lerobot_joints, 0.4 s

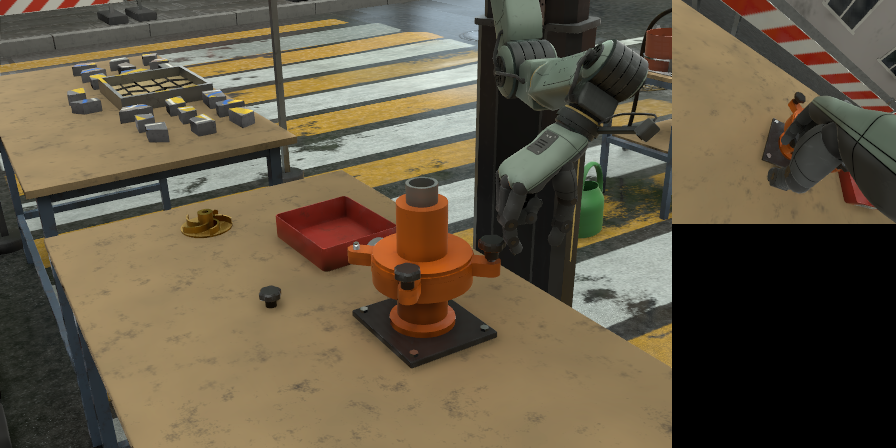R joints -50 27 81 -37 -99 72, 557 376 948, 0 0 -100, 86 -52 0, 28, tips 19 22 148, 20 86 149, 8 52 90, -13 48 80. Torso joints 734. Base. Camera 1484 852 1440, -67 -62 -41, -67 74 -5
{"j1.pos": -49.5, "j2.pos": 27.4, "j3.pos": 81.0, "j4.pos": -37.1, "j5.pos": -99.0, "j6.pos": 71.7, "grip.pos": 24, "thumb_x.pos": 19.0, "thumb_y.pos": 21.7, "thumb_z.pos": 148.3, "index_x.pos": 20.2, "index_y.pos": 85.7, "index_z.pos": 149.3, "middle_x.pos": 8.0, "middle_y.pos": 52.4, "middle_z.pos": 89.6, "ring_x.pos": -13.3, "ring_y.pos": 48.5, "ring_z.pos": 79.5, "t1.pos": 733.9, "forward.pos": 0.0, "left.pos": 0.0, "turn_left.pos": 0.0}

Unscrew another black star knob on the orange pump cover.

{"j1.pos": -45.1, "j2.pos": 27.1, "j3.pos": 81.6, "j4.pos": -36.1, "j5.pos": -96.8, "j6.pos": 68.2, "grip.pos": 27, "thumb_x.pos": 19.1, "thumb_y.pos": 21.8, "thumb_z.pos": 148.3, "index_x.pos": 19.5, "index_y.pos": 90.0, "index_z.pos": 149.4, "middle_x.pos": 8.0, "middle_y.pos": 52.4, "middle_z.pos": 89.8, "ring_x.pos": -13.3, "ring_y.pos": 48.0, "ring_z.pos": 79.3, "t1.pos": 733.9, "forward.pos": 0.1, "left.pos": 0.0, "turn_left.pos": 0.0}
